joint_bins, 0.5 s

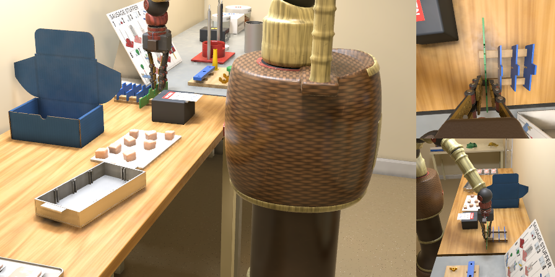R joints 50 55 24 59 0 43 -129, 495 -560 58, 0 0 -100, 98 -20 0, 16. Torso joints 409. Camera 51 1584 673, 11 -93 -35, -99 -13 1

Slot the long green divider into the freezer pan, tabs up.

128 129 128 128 128 128 128 0 128
